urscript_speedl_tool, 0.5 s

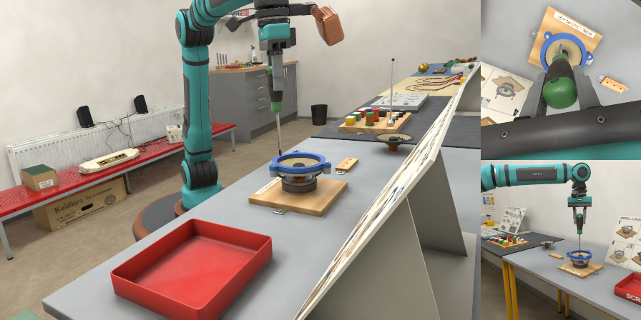R 72 79 789, 1 100 0, -10 0 100, 32. Camera 346, -2 30 95, 100 8 0

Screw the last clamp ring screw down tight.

speedl(in_tool([0.037, -0.030, -0.001, -0.02, 0.01, -1.82]), a=5)
rq_move(203)
